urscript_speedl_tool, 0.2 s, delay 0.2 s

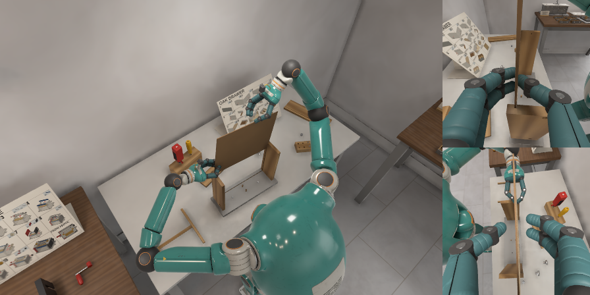R 121 864 805, -58 72 -38, -55 0 84, 28, tips 0 -23 145, 12 22 146, -12 22 146. L -34 1085 705, 75 36 55, 58 3 -81, 0, tips 0 8 144, 12 -5 146, -12 -5 145. Base. Camera 1403, -1 80 60, 100 2 0

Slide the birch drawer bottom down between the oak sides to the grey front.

speedl(in_tool([0.009, 0.001, 0.011, 0.00, -0.06, 0.00]), a=5) # right
rq_move(199) # right
set_thumb([0.000, 0.000, 0.000]) # right
set_index([0.000, 0.000, 0.000]) # right
set_middle([0.000, 0.000, 0.000]) # right
speedl(in_tool([0.000, 0.000, 0.000, 0.00, 0.00, 0.00]), a=5) # left
rq_move(255) # left
set_thumb([0.000, 0.000, 0.000]) # left
set_index([0.000, 0.000, 0.000]) # left
set_middle([0.000, 0.000, 0.000]) # left
set_base([0.000, 0.000, 0.00])
